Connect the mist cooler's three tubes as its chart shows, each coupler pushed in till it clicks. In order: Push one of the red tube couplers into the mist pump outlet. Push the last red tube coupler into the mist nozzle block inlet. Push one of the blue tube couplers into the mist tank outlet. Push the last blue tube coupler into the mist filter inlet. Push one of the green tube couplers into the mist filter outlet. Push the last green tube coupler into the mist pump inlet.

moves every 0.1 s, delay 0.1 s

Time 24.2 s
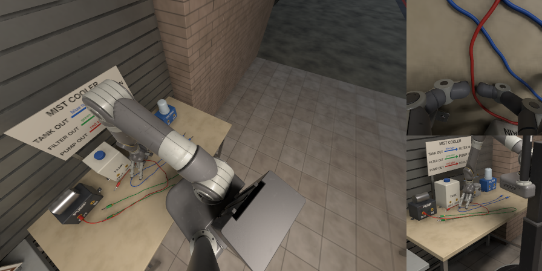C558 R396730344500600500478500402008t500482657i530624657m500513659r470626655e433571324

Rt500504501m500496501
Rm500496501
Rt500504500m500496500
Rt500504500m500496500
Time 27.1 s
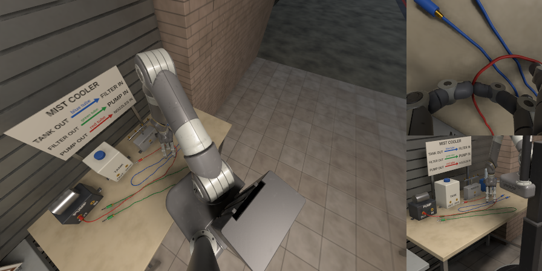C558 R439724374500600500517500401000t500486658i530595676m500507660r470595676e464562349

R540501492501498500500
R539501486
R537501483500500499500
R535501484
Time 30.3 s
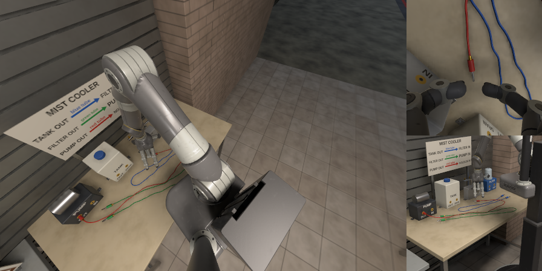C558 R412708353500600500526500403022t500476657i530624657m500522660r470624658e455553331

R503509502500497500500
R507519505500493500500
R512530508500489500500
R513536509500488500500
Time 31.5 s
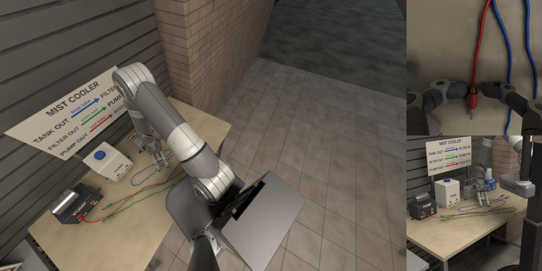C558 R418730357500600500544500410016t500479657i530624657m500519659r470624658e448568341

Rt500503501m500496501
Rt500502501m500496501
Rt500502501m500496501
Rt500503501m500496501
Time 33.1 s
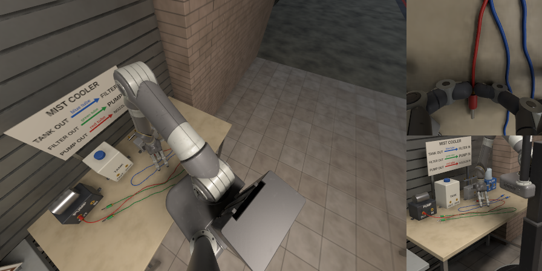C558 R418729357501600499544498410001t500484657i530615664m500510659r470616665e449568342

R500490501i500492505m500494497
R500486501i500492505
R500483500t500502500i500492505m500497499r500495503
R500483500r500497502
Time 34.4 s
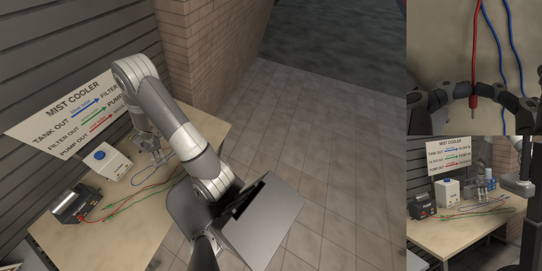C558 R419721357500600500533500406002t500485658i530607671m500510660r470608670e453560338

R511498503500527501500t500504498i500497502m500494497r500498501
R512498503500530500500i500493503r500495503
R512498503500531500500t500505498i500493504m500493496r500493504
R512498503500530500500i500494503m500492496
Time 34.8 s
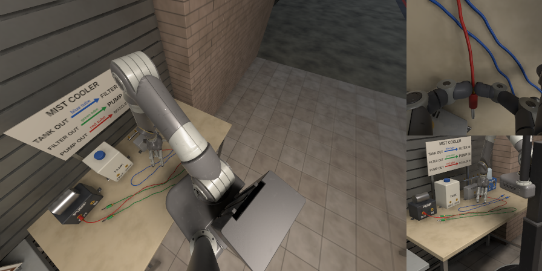C558 R424720358499600500496500400001t500485658i530603672m500510660r470606671e453559337

R512499503500527500500i500495502r500495502
R510499503500524500500i500496502r500496502
R507499502500518500500r500496502
R504499501500512500500
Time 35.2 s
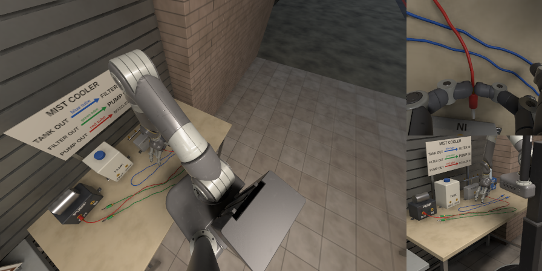C558 R429719360499600501452500412001t500485658i530596676m500510660r470598675e454557336

hold
R501500500500501500500i500499500m500493497r500498501
R501500500t500503499i500501499m500495498r500499500
Ri500506497m500496498r500504498
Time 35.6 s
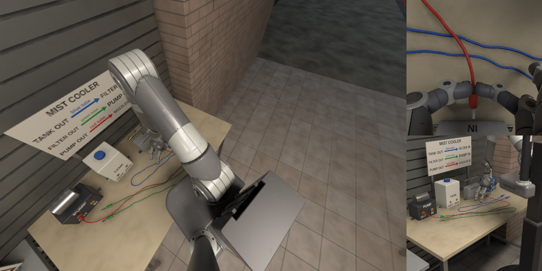C558 R430719360499600501445500416001t500485658i530594676m500510660r470596676e454557336

R499500501i500509496r500508496
R493500504500501500500i500508496r500509495e494502496
R487500508500502500500i500506497r500507496e492504496
R480499512500502500500
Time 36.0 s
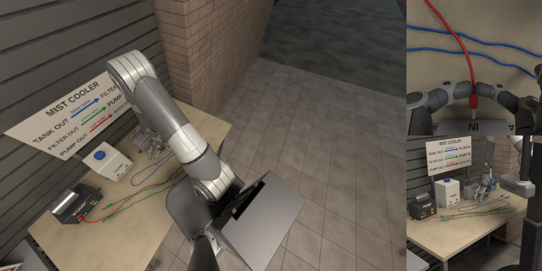C558 R427719362499600501444500417001t500485658i530604672m500510661r470604672e452558335

R477499515500502500500
R479500513501502500500i500502499r500502499
R483500510
R488500507
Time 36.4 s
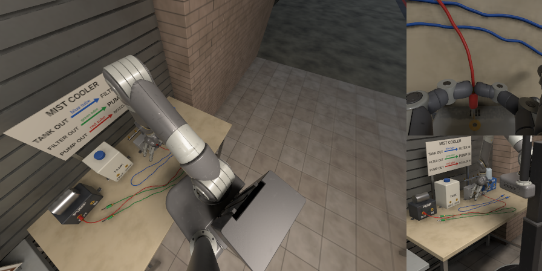C558 R418719368499600501442500419001t500485658i530607670m500510661r470607670e449561334

R492500506500499501500
R494500504501496503500
R495500503503494504500
R498499502502496503500
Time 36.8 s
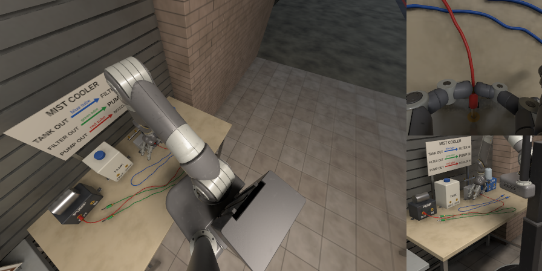C558 R415719369496600502445500416001t500485658i530607670m500510661r470607670e449562335

hold
R500500500
hold
R499500500501499501500i500501499m500494497
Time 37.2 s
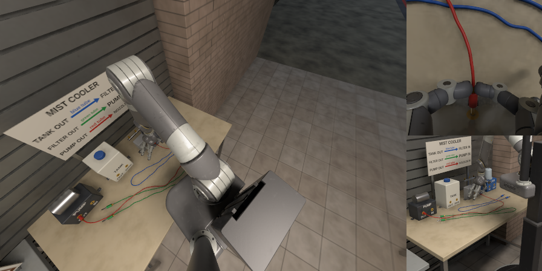C558 R414719370495600503447500415001t500485658i530607670m500510661r470607670e450562336

R496500503503495504500t500505497i500498501m500491495r500498501
R492499505504491507500t500507496i500496502m500490494r500495503
R490499506503493505500i500493504m500490494r500493504
R486498508501497503500t500508495i500493504m500488493r500493504
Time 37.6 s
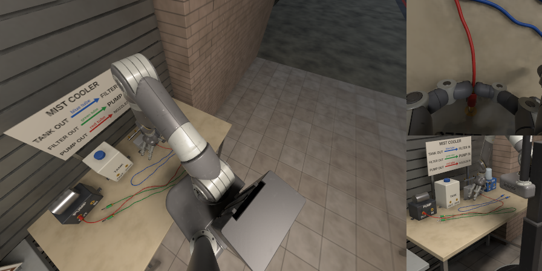C558 R413719371488599506454500411001t500485658i530605671m500509660r470604672e452561339

R483499508t500509495i500493503m500486492r500495503
R482497509t500510494i500495502m500484491r500496502
R479497512t500512493i500496502m500482489
R479498512t500513492m500480487
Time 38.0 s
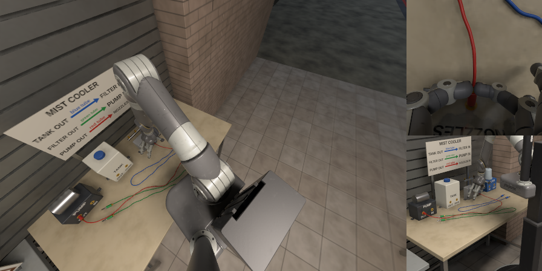C557 R408719373487599506455499411001t500485658i530597675m500509660r470598675e452562340

R483497509i500498501m500479487r500498501
Rt500513492
hold
R484497509
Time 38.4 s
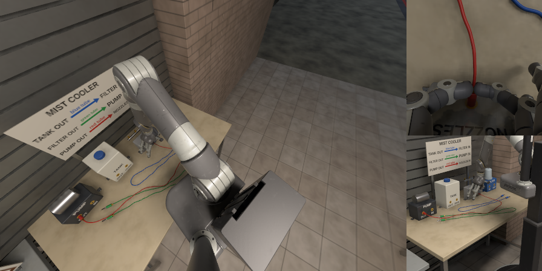C557 R408719373487599506454499411000t500486658i530594676m500509660r470596676e451563341

R490498506
R496498502
R500499500501498500500
R502499499
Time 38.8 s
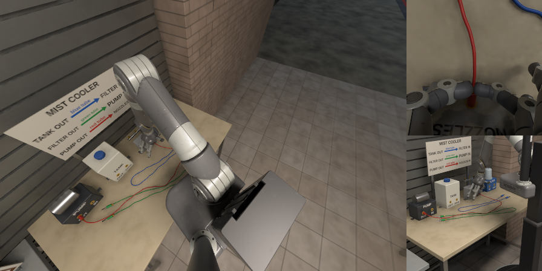C558 R409719373486599507455500411000t500486658i530594676m500509660r470596676e453562340

R502499499
hold
hold
R504500497t500512493i500503499m500483489r500502499
R508499495t500504496i500515492m500494495r500513492
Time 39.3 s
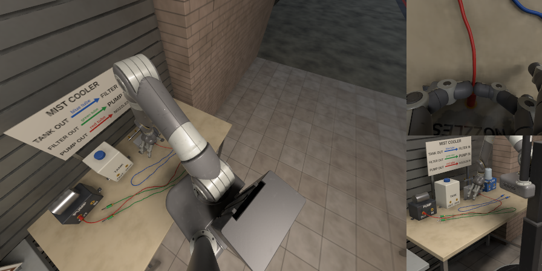C558 R410719373486599507456500410000t500486658i530594676m500509660r470596676e453562340

R511498493t500494498i500521488m500508499r500519489
R514497492499500499500t500491500i500520487m500513501r500524484
R514490492499500498500t500489501i500516489m500515502r500517487
R515482492499501497500t500494501i500511491m500508501r500510491
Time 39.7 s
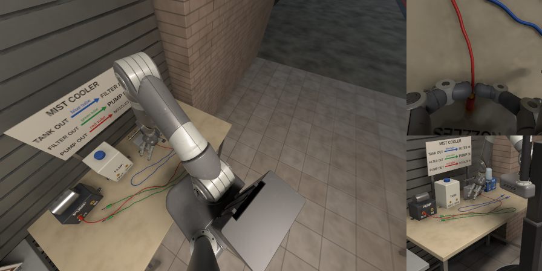C558 R414718370487599506456500410012t500481657i530616664m500516659r470618663e455559338

R520477492498504497500r500505496
R528477492498510497500
R539481495498519497500
R545487498498527498500e511483486
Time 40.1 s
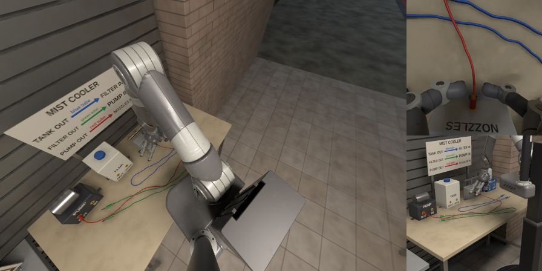C558 R422709367491599505449500414022t500476657i530624657m500521660r470626656e460551334

R540492505498532498500e506489490
R531495512499534498500
R523497518499534498500
R517499521498533499500
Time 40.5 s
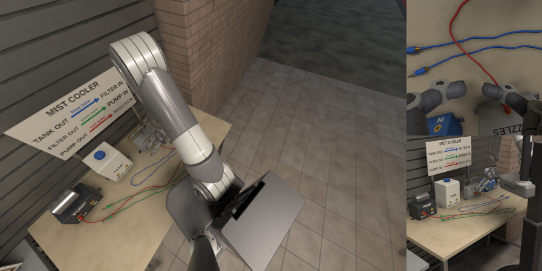C558 R441705370497600506412500452022t500476658i530624657m500522660r470624657e463546330

R515500523498533499500
R515501523498533499500
R514501522499533500500
R515500522499533500500
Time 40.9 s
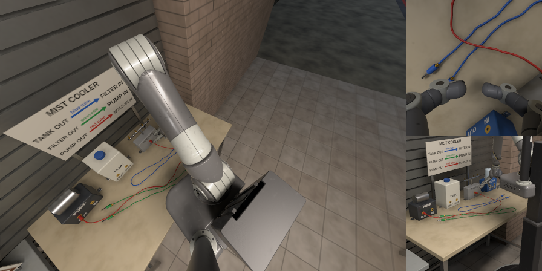C558 R447705379500600504400500496022t500476658i530624657m500522660r470624657e461548331

R517502521498533500500
R518504520499533500500e492512508
R520507517499531500500e494512509
R519508514499527501500e498511511
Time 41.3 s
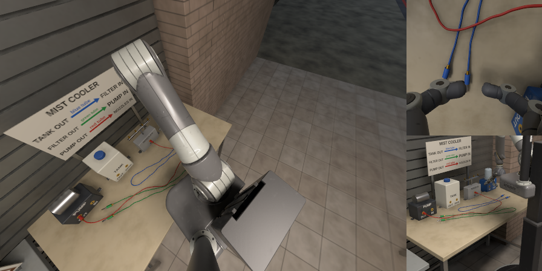C558 R455706388501600501411500546022t500476658i530624657m500522660r470624657e459553335

R516507510500520501500e500508509
R511504507500512500500e501504506
R505502503500506500500e500502503
Re500500501
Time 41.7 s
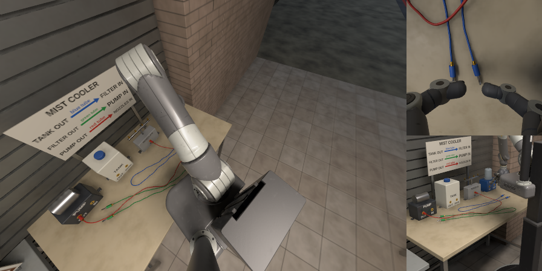C558 R462708393500600500432500573022t500476658i530624657m500522660r470624657e458557339

hold
hold
R498509498500500500500
R495519497500501500500
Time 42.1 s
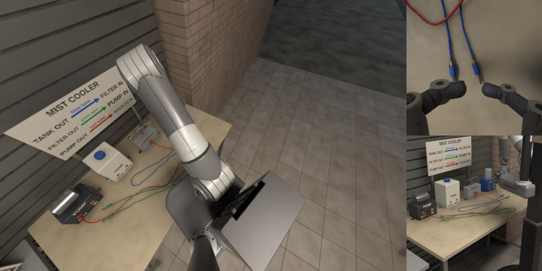C558 R462709393500600500432500573022t500476658i530624657m500522660r470624657e459557339

R492530496500502500500
R491537495500503500500
R494535495
R498528497
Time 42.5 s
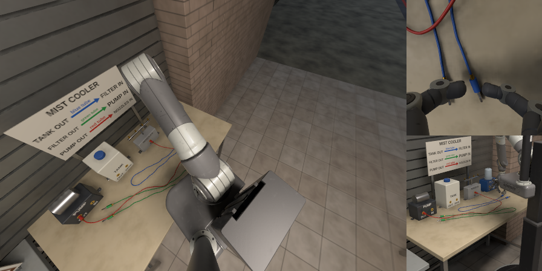C558 R458725391501600499435501576022t500476658i530624657m500522660r470624657e455568346

R499520499
R500513500
R500506500
Rt500505501m500497501
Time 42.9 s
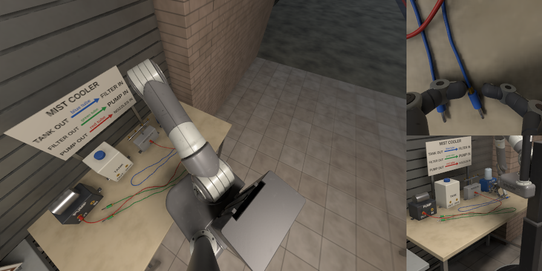C557 R458730391500600500435500576021t500477657i530624657m500521659r470624657e455571350

hold
hold
Rt500503501m500497501
Rm500497501
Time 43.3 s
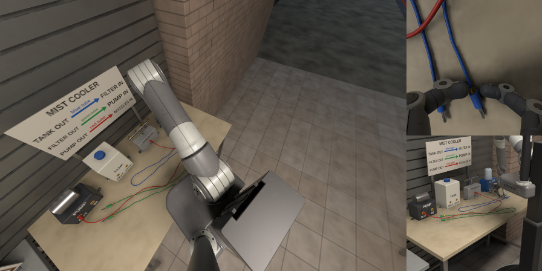C557 R458730391500600500435500576013t500481657i530624657m500518659r470624657e455571350

Rt500502501m500497501
Rt500497501m500497501
Rm500497501
Rm500497501
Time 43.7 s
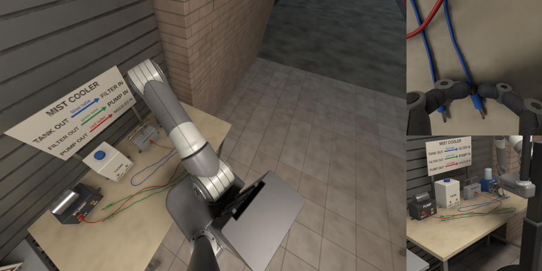C557 R458730391500600500435500576010t500482656i530624657m500515659r470624657e455571350

Rm500497502
Rm500497502
Rm500497502
Rm500497502
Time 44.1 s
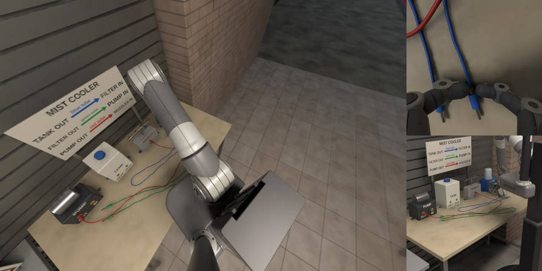C557 R458730391500600500435500576008t500480656i530624657m500512659r470624657e455571350

Rm500497501
Rm500497501
Rm500497501
Rt500501501m500500501
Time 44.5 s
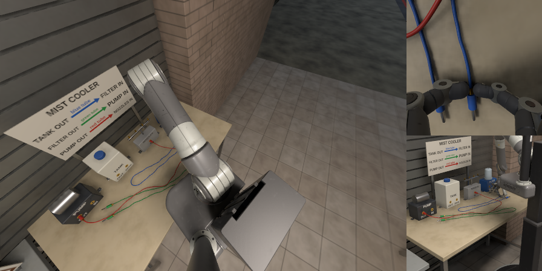C558 R458730391500600500435500576004t500480656i530624657m500508658r470624657e455571350

Rt500503500i500496504m500498499r500498502
Rt500505500i500493506m500495498r500493506
Ri500493506r500490508
Ri500492506
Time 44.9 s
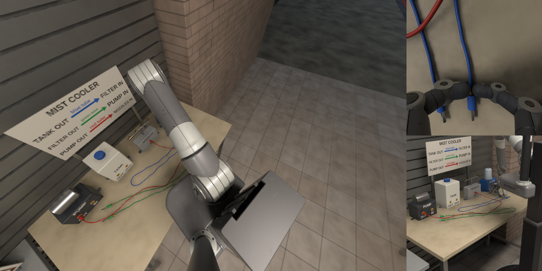C557 R458730391500600500435500576002t500482656i530622659m500507658r470622659e455571350

R501502499t500504499i500492506m500494497r500492506
R501501499i500492506m500494497r500492506
Rt500505499i500492506r500492506
R502499498m500493497
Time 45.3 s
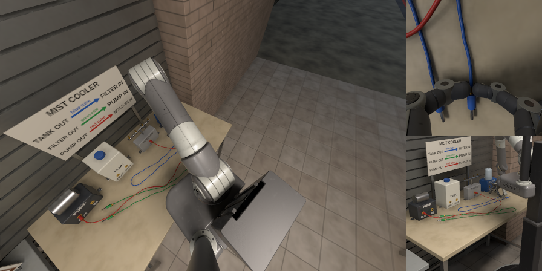C558 R458730391499600501435499576001t500483657i530618662m500507659r470618663e456571350

R502497498i500492506r500492506
R502495498i500492505r500492506
R501491499t500505498i500492505m500492496r500492505
R500487499t500504498i500492505m500493497r500492505
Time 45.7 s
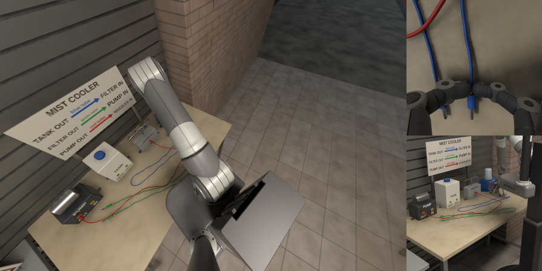C558 R458728391500600500435499576001t500483658i530610668m500507660r470611668e456569349

R500483500t500503499i500492505m500496498
R500483500r500497502
R500489500i500498501m500496498r500499500
Rt500503499i500502498r500501499
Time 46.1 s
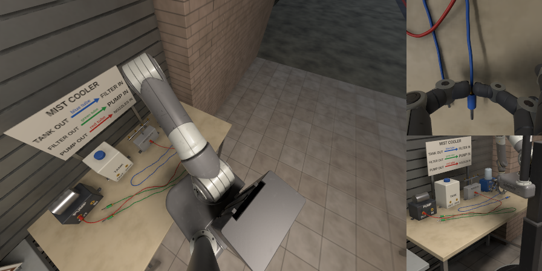C558 R458721391500600500435500576001t500483658i530602673m500508660r470605672e456565345

R500500500i500504498
hold
R499498499i500503499m500494497r500501499
R497492496500498500500t500505497i500498501m500493496r500497501e497494492
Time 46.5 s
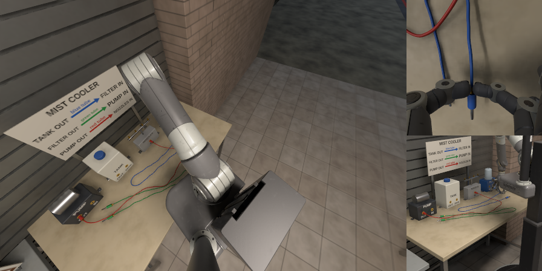C558 R458721390500600500435500576001t500483658i530607671m500508660r470606671e456564344

R494484491500495500500i500497502m500492496r500494503e497487485
R487477481500490500500i500496502r500493504e499479477
R482474472500485500500i500495502r500493504e499475471
R477475463500480500500t500505497m500492495
